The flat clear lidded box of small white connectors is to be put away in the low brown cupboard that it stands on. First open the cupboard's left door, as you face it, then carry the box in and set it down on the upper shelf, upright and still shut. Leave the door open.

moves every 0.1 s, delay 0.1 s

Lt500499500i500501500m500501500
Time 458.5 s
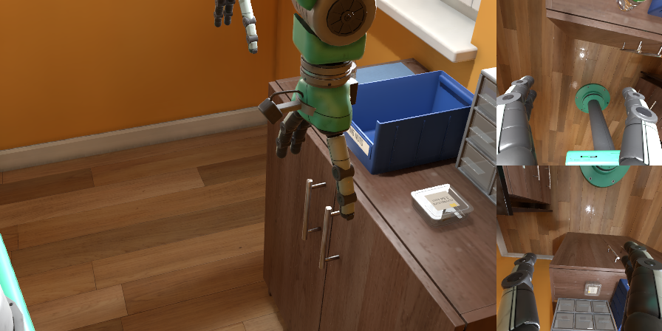C537 R524620402500600500457500590126t500425646i512574647m488574647e469522389 L496628535500600500544500410126t500575645i512426647m488426647e442541507

L501502498500500499500t500494500i500506500m500506500
L502506494501501497500t500488500i500512500m500512500
L504513487502502494500t500489500i500511500m500511500
L505522478503503491500t500491500i500511500m500511500
L507531470504504488500t500493500i500511500m500511500
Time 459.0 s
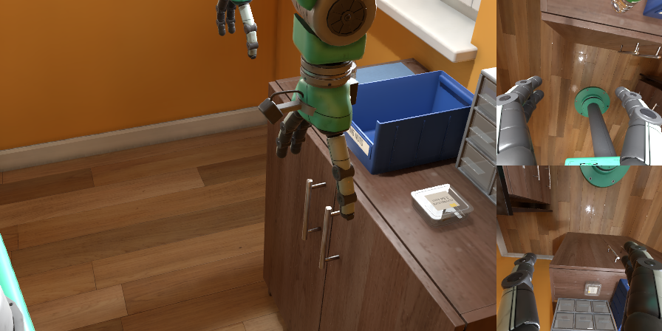C537 R524620402500600500457500590126t500425646i512574647m488574647e469522389 L498634531508600502541499409105t500562646i512440647m488440647e440540503

L508536464505505486500t500495500i500511500m500511500
L509539461505505484500t500494500i500511500m500511500
L510540460505506483500t500493500i500511500m500511500
L510540460506506483500t500492500i500511500m500511500
L509540461506506483500t500492500i500511500m500511500
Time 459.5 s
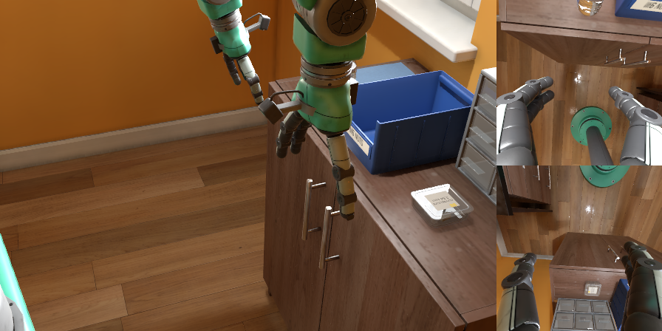C537 R524620402500600500456500590126t500425646i512574647m488574647e469522389 L504653512534593509532498405078t500552646i512457647m488457647e436544489

L509542461505505484500t500492500i500512500m500512500
L510541462505505484500t500491500i500512500m500512500
L512542464505505484500t500491500i500505500m500505500
L514542467504505485500t500491500i500505500m500505500
L517542471504505487500t500489500
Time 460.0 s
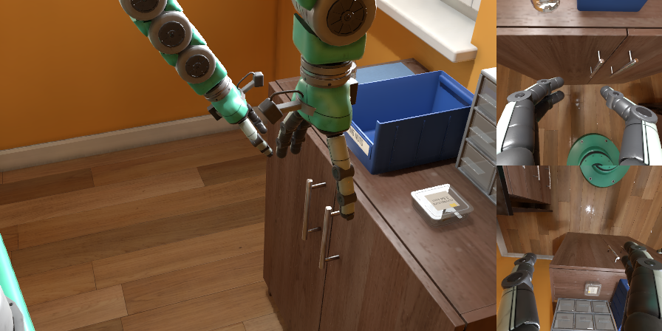C537 R524620402500600500457500590126t500425646i512574647m488574647e469522389 L510674493559580513523499403052t500538646i512470647m488470647e442561480

L521541476503504488500t500496499i500505499m500505499e526547487
L523539484503503491500t500487496i500512497m500512497e527546489
L524535491502502494500t500498500i500501500m500501500e525541495
L520528497501501497500t500492498i500503499m500503499e520532499
L516517501t500502501i500494501m500494501e513521501
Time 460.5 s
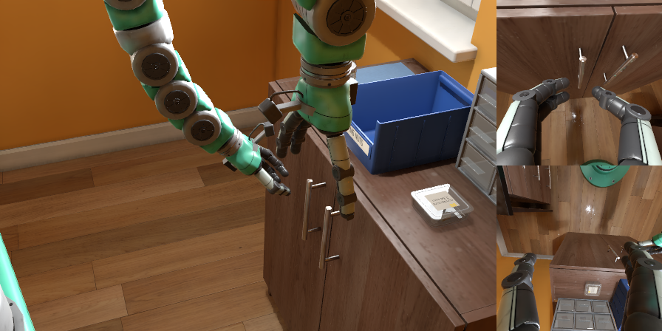C537 R524620402500600500457500590126t500425646i512574647m488574647e469522389 L521692486569572513518500402034t500528645i512477646m488477646e454581475

L509509502e507512502
L504504501500500499500e503506501
Lt500501501
hold
hold
L502502500t500495500i500504500m500504500
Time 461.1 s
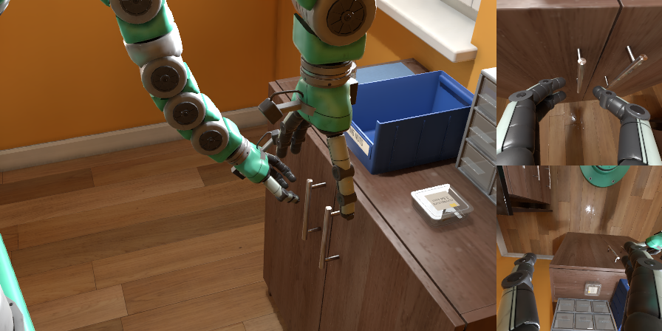C537 R524620402500600500457500590126t500425646i512574647m488574647e469522389 L524694486570571513518500402040t500529646i512473646m488473646e456584476

L505505501
L510510501t500495500i500504500m500504500
L514516502t500496499
L518520502t500490497i500508498m500508498
L519521503t500498500i500501500m500501500
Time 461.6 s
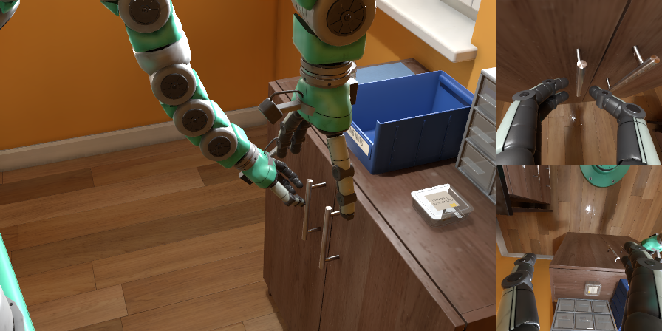C537 R524620402500600500457500590126t500425646i512574647m488574647e469522389 L529700487569571513518500402025t500520644i512478646m488478646e461591476

L517516502t500492498i500506499m500506499
L511512501t500501501i500500501m500500501
L507507501t500498501i500503501m500503501
Lt500499502i500503501m500503501
Lt500497501i500504500m500504500
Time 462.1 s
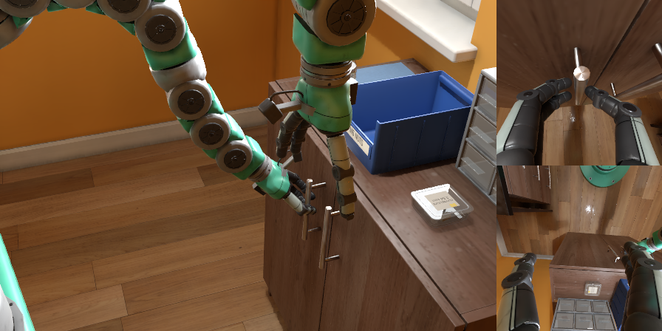C537 R524620402500600500456500590126t500425646i512574647m488574647e469522389 L535706488569571513518500402017t500517645i512483647m488483647e465597477

Lt500496500i500505500m500505500
Lt500495500i500505500m500505500
Lt500495500i500505500m500505500
Lt500495500i500505500m500505500
Lt500501500i500505500m500500499
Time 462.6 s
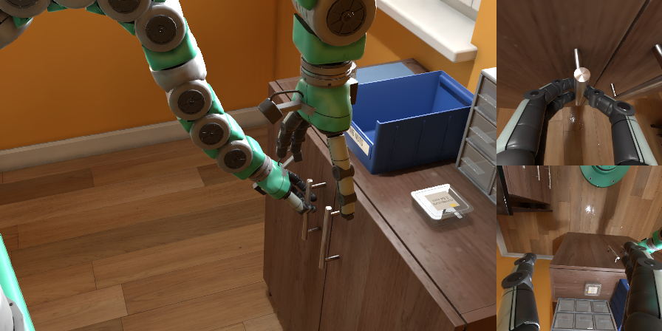C537 R524620402500600500457500590126t500425646i512574647m488574647e469522389 L535706488569571513518500402006t500511646i512490647m488488647e465597477

Li500505500m500500499
L498500499i500505500
L494500498500501500500t500486494i500507496m500511496
L486500498500504500500t500475487i500514491m500519492
L478500497500507500500i500513492m500519492
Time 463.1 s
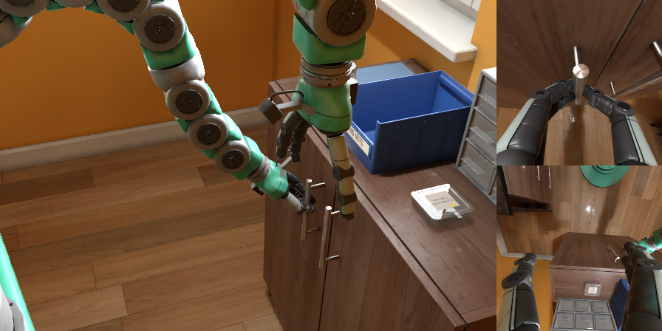C537 R524620402500600500457500590126t500425646i512574647m488574647e469522389 L532705487570571512516500401001t500510645i512496645m488488646e463596478

L466500497500509501500m500519492
L454500496499511501500t500475486i500513493m500521491e477492526
L448500499499513501500t500472483i500515491m500523489
L445500501499515501500t500471482i500515491m500524488
L445500505500516501500i500515492
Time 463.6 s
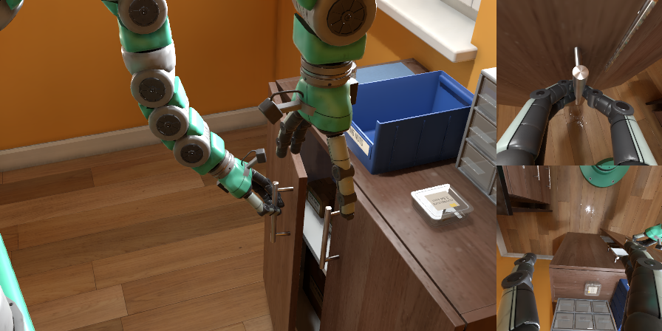C537 R524620402500600500456500590126t500425646i512574647m488574647e469522389 L511705485570571498496501400000t500510645i512498644m488489646e452593491

L444500508499516501500i500513493e470497543
L445500512499516501500e469498544
L446500515499515501500
L447500519500515501500i500510495m500526487
L446501521499516501500t500480487i500513493m500519491
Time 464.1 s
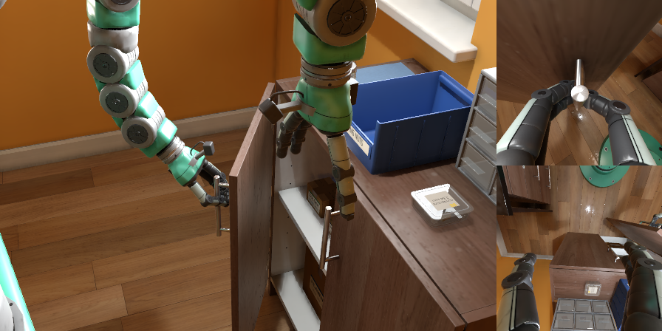C537 R524620402500600500456500590126t500425646i512574647m488574647e469522389 L483705492567572480470501405000t500500641i512501642m488497643e437592512

L449501524499516501500e467499545
L452500528499515501500e470498540
L454500531500515501500
L456501533500515501500t500481488i500514493m500516491
L458501536501514501500
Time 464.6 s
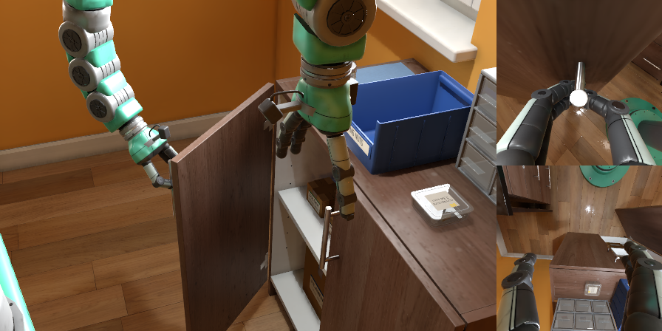C537 R524620402500600500457500590126t500425646i512574647m488574647e469522389 L459705506558572462445500416000t500500641i512501642m488497644e422592533

L460500539501514501500t500484490i500512494m500514493
L463500541501514501500t500489493i500507497m500510495
L466500542501514501500t500495497i500502500m500505498
L469501545501514501500t500501500i500498502m500501500
L472501547500514500500t500506502i500494503m500497501
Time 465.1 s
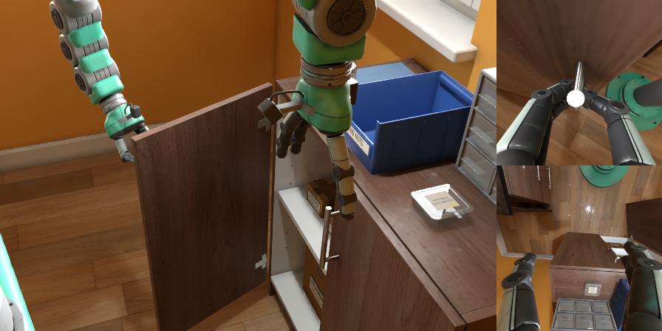C537 R524620402500600500457500590126t500425646i512574647m488574647e469522389 L440705527545573449426500433000t500502642i512500643m488495645e412593546

L474501549501514500500i500494503
L478500550501513500500t500504501m500499500
L483501551501513500500i500494502
L487500550501512499500
L491500544501510499500m500503499
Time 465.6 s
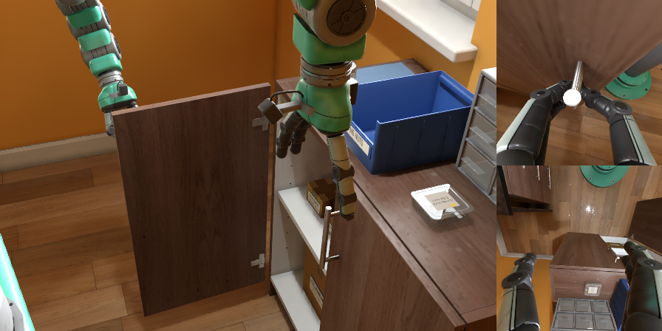C537 R524620402500600500456500590126t500425646i512574647m488574647e469522389 L429705552530574440411499454000t500506643i512497644m488491647e396599565

L495500536501508499500i500496502
L498501525501505499500t500490495i500506498m500512495
L500500518501503499500t500479487i500515492m500521489
L500500509t500477484i500518490m500523487
L500500503500500499500t500488492i500513493m500518491
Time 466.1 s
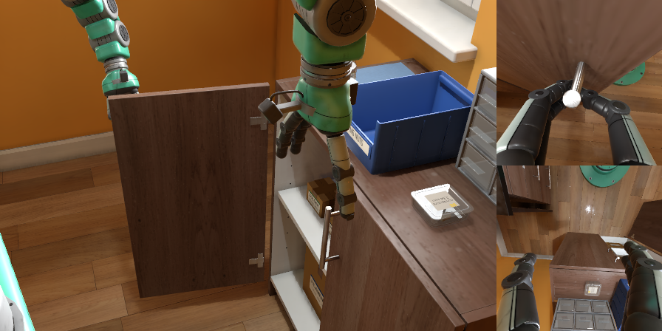C537 R524620402500600500457500590126t500425646i512574647m488574647e469522389 L427706564524574438407499463000t500497638i512497644m488493646e388605574

Lt500497498i500508497m500512495
Lt500488492i500516492m500520490
Lt500486490i500518491m500521488
L500500501t500490493i500514493m500518490
L499500503t500505501i500501498m500505496
Lt500521506i500487502m500491500
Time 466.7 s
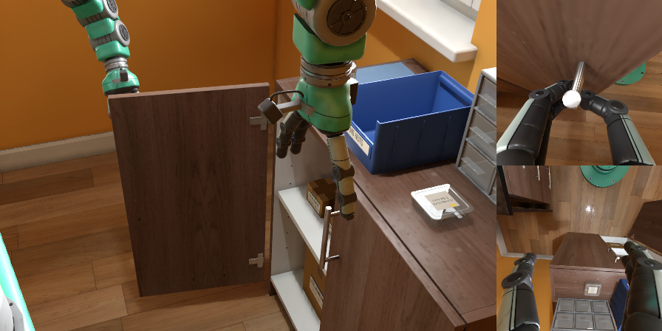C537 R524620402500600500456500590126t500425646i512574647m488574647e469522389 L427706565524574438407500463000t500497638i512497644m488493646e388605575

L500499501t500524507i500483503m500488501
Lt500520506i500482504m500488501
Lt500509502i500487502m500491500
R500500500 L502500499i500496500m500497500
Li500501500m500501500
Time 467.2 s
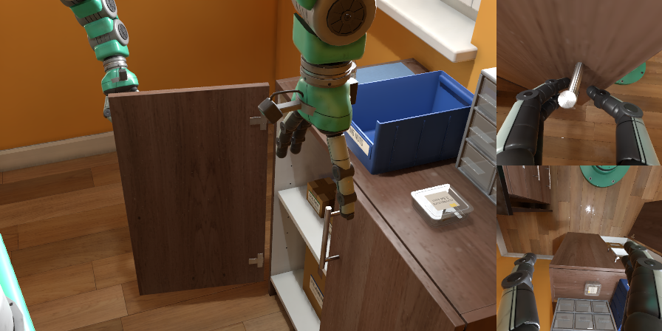C537 R524620402500600500456500590126t500425646i512574647m488574647e469522389 L426706566525574438407500463026t500521645i512478647m488478646e387605575

hold
R500500500 L502500499
hold
hold
hold
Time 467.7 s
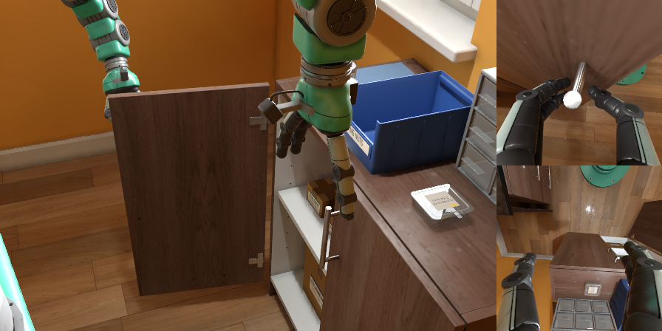C537 R524620402500600500457500590126t500425646i512574647m488574647e469522389 L427706565525574438407500463025t500521645i512480647m488480647e388605575

R500499498 L499495504500499500500t500504500i500497500m500496500
R500499496 L497489508501498500500t500509500i500491500m500491500
R500497492 L494479514502496501500t500514500i500486500m500486500
R500496488 L493470517503493502500t500517500i500483500m500483500
R500494484 L495459516504489503500t500518500i500482500m500482500e496460487
R501494481 L497452512505487504500t500518500i500482500m500481500
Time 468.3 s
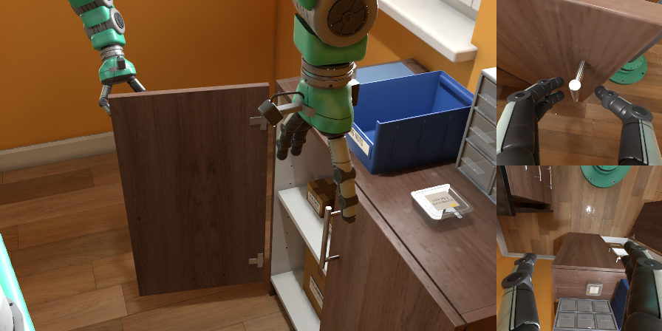C537 R524619398500600500456500590126t500425646i512574647m488574647e468521385 L425696571528577443410500456057t500538645i512464647m488464647e386592572

R501493479 L499447508505486504500t500517500i500482500m500482500
R501493478 L503444504505485504500
R501493478 L511446495504484502500i500493499
R501493477 L522454482503483500500
R501493478 L532470470502486498500e524464457
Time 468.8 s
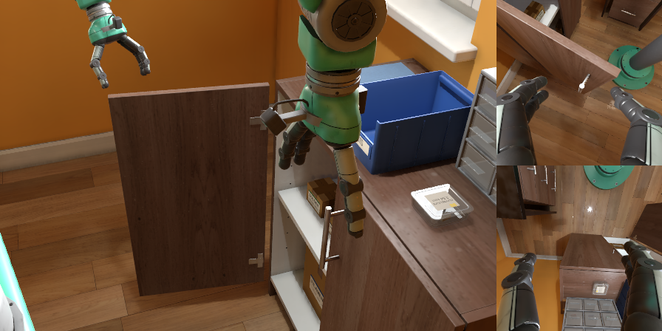C537 R524615387500600500456500590126t500425646i512574647m488574647e467519377 L427669573539583459426502433097t500557646i512444647m488444647e391565554

R501493478 L538484463501489497500e526476461
R501494481 L542492458499491496500
R500495484 L542495458499491495500
R500497489 L542496457499491495500
R500498493 L541495458500491495500
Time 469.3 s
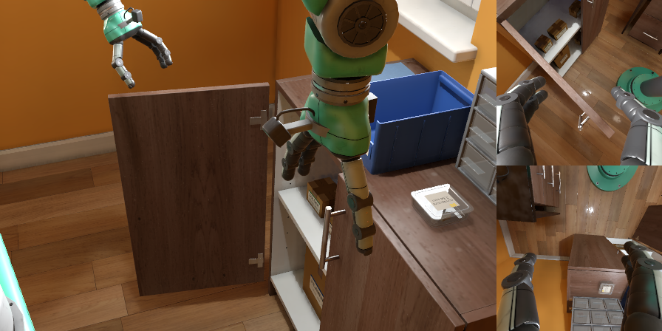C537 R524612378500600500457500590126t500425646i512574647m488574647e466517371 L447662553552580470442507419098t500558645i512443646m488443647e404556534

R500499497 L541496459500491495500e515491467
L541495458500491495500e512491470
L542495458500492494500
L541495458500491495500
L541495458500491495500
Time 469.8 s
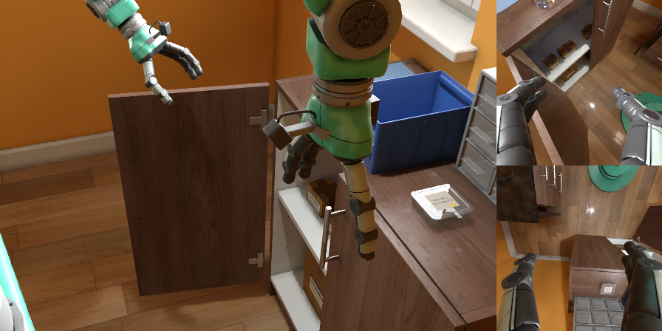C537 R524612376500600500456500590126t500425646i512574647m488574647e466517370 L469659532564574479456513411098t500558645i512443646m488443647e410552518

L541495457500491495500
L541496458500491494500
L540497457500491495500
L540497457500491495500e529503454
L542495458500491495500e535504440
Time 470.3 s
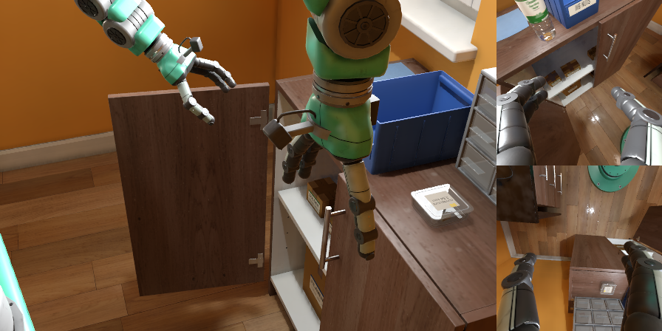C537 R524612376500600500457500590126t500425646i512574647m488574647e466517370 L490657510573567490473516405098t500558645i512443646m488443647e418552502

L542495459500491494500e535506434
L542495458500491494500e532509431
L541496459500491494500e529511430
L542496459500490494500
L542495459500490494500
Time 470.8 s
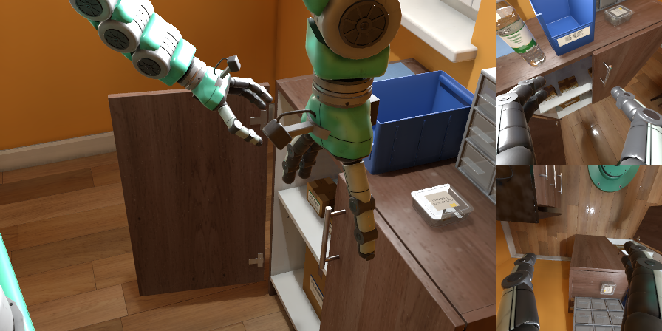C537 R524612376500600500456500590126t500425646i512574647m488574647e466517371 L511655489580560502490517402098t500558645i512443646m488443647e434557468

L542494458500490493500
L541495458501490493500e515522426
L542495458501490494500e512527426
L542495459500491494500e508530432
L540496461500491494500e505532443
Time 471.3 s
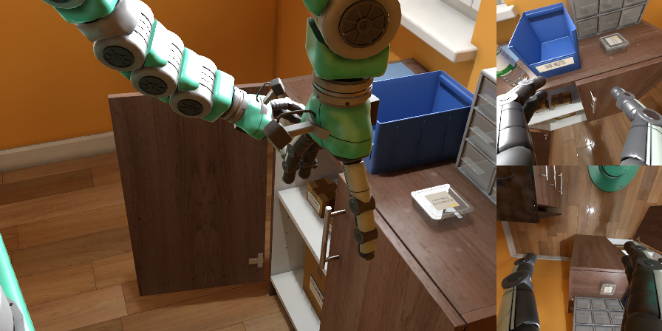C537 R524612376500600500457500590126t500425646i512574647m488574647e466517371 L533653468584552516508518402098t500558645i512443646m488443647e442568434

L534498467500493495500e503529459
L526501476500496496500e502524475
L520501486500497497500e501521487
L519500487500498497500e502518493
L519501486500498498500e509510499
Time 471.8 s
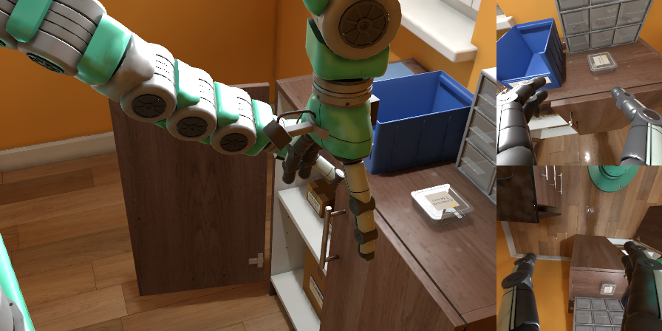C537 R524612376500600500456500590126t500425646i512574647m488574647e466517371 L547652454585547525519517403098t500558645i512443646m488443647e442580420

L524503484500498498500e521499505
L528505483499498498500e529498508
L529507484500498499500e529504508
L533506485500499498500
L535511486500499499500
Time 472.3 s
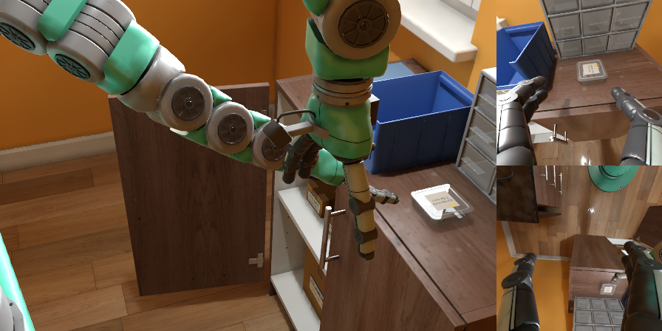C537 R524612377500600500456500590126t500425646i512574647m488574647e466517371 L560655446585545528523516404098t500558645i512443646m488443647e456581423

L530508490
L519507496
L511501498
hold
hold
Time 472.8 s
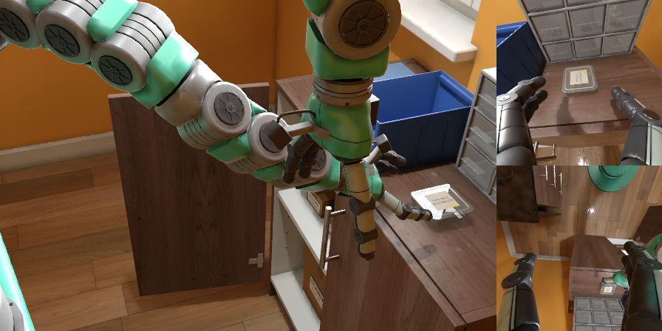C537 R524612376500600500456500590126t500425646i512574647m488574647e466517370 L571658441585544529524516404098t500558645i512443646m488443647e464585425

L500500502
hold
hold
L499501501
hold
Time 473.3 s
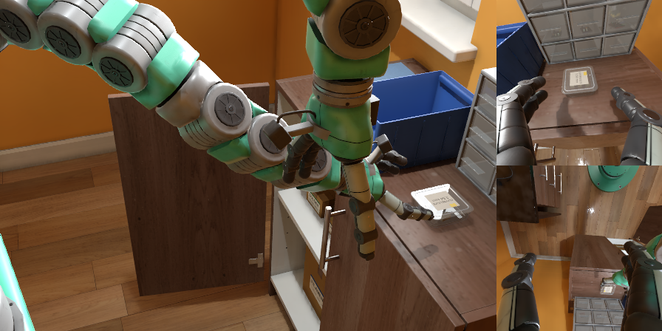C537 R524612376500600500457500590126t500425646i512574647m488574647e466517370 L571658442585544529524516404098t500558645i512443646m488443647e464585425

L499500501
hold
hold
hold
L503503501
L506507503
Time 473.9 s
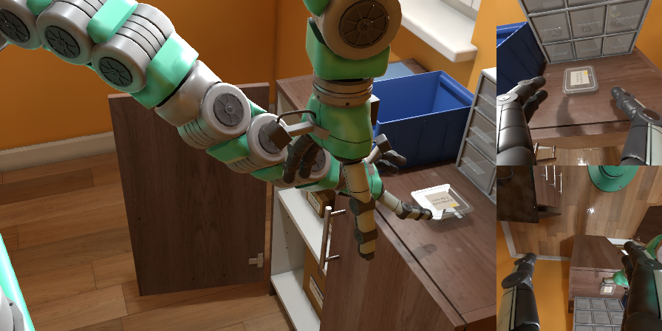C537 R524612376500600500456500590126t500425646i512574647m488574647e466517370 L571658442585544529524516404098t500558645i512443646m488443647e464586425

L511513505
L516516506
L520518507
L521517507
L519516507
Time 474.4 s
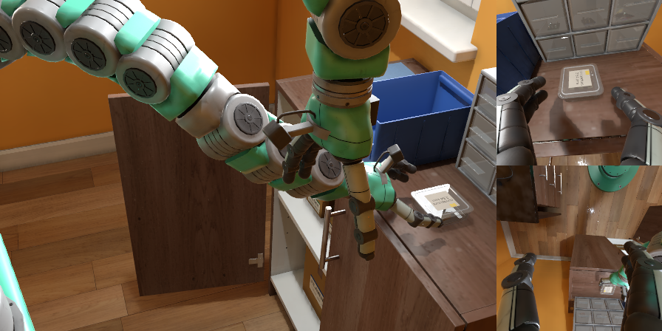C537 R524612376500600500457500590126t500425646i512574647m488574647e466517370 L579667446585545529524516404098t500558645i512443646m488443647e472595431

L517512505
L514508504
L509506503
L505502502
L502500502
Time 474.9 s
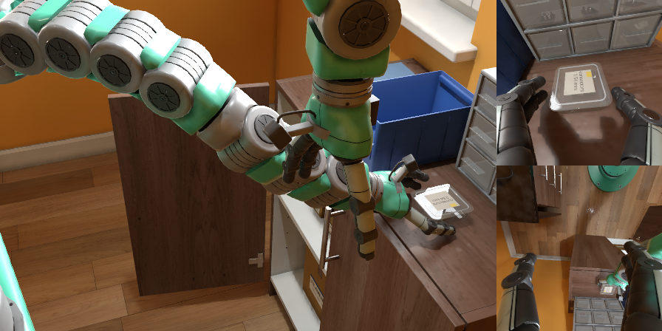C537 R524612376500600500456500590126t500425646i512574647m488574647e466517370 L585672447585544529524516404098t500558645i512443646m488443647e476601434

hold
hold
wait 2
L500499498
hold
L500499498
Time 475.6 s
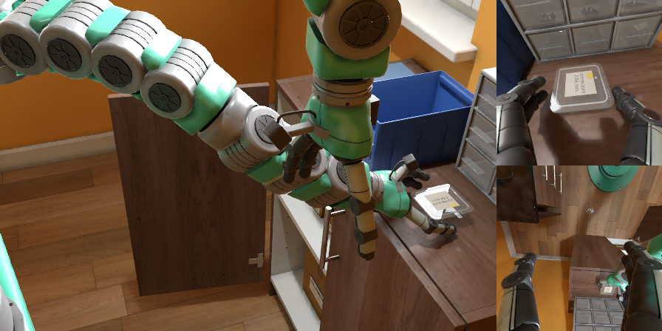C537 R524612376500600500456500590126t500425646i512574647m488574647e466517370 L585671447585544529524516404098t500558645i512443646m488443647e476601434

hold
hold
hold
Lt500493500i500506500m500505500
Lt500487500i500512500m500510500
Lt500488500i500512500m500511500
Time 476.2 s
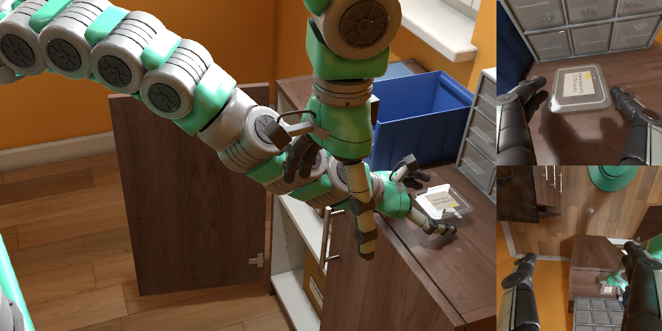C537 R524612376500600500457500590126t500425646i512574647m488574647e466517370 L585671447585544529524516404086t500551646i512449646m488448647e476601434

Li500510500m500511500
Lt500497500m500504500
Lt500507500i500501500m500501500
Lt500502500i500502500m500502500
Lt500497500i500504500m500505500
L500498500t500491500i500509500m500510500
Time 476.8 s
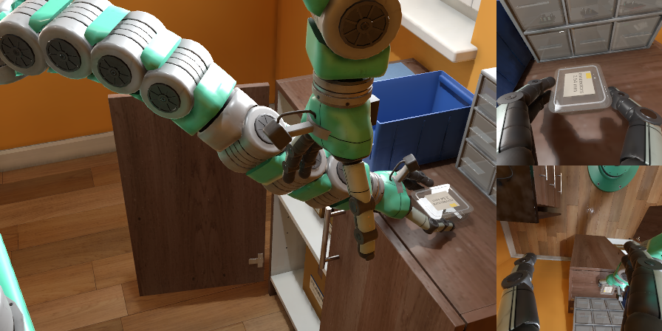C537 R524612376500600500456500590126t500425646i512574647m488574647e466517370 L585671447585544529524516404076t500550646i512458646m488454647e476601434

L498495499t500491500m500511500
L496489499t500492500i500507500m500512499
L493484498t500492500
L493483498t500492499i500504499m500513498
L494487498
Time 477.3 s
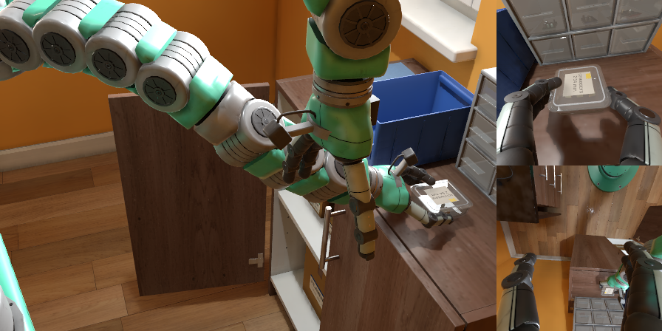C537 R524612376500600500456500590126t500425646i512574647m488574647e466517370 L583666446585544529524516404068t500546646i512468646m488455647e474595432

L497491498i500501500m500512499
Lt500494500i500499500m500511499
Lt500496501i500497501m500509500
Lt500498500i500496500m500508500
hold
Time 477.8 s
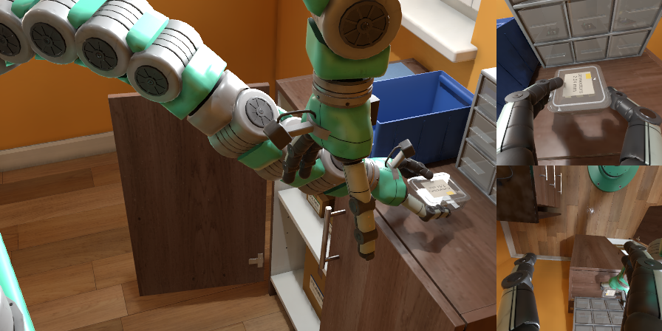C537 R524612376500600500456500590126t500425646i512574647m488574647e466517370 L581663446585544529524516404069t500547645i512466646m488455647e473593432

Lt500495500i500499500m500511500
Lt500491500i500503500m500512499
Lm500512499
L498499501t500491500i500503500m500513499
L493499501m500512499
L485498502t500493500i500500499m500511499
